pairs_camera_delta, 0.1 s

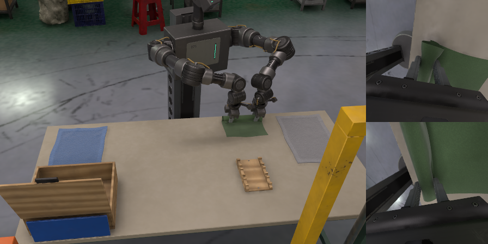R 267 -24 1987, -5 53 84, 9 84 -53, 31. L 411 -30 2001, -4 53 85, 10 85 -53, 31. Base. Camera 1259, 1 -78 -63

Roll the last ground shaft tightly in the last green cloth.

R: position x=-1 y=-3 z=+4 rotation rx=+0.0 ry=+0.0 rz=-0.1 grip=-10 | L: position x=-1 y=-4 z=+4 rotation rx=+0.2 ry=+0.0 rz=+0.0 grip=-10 | base forward=+0 left=+0 turn_left=+0.0
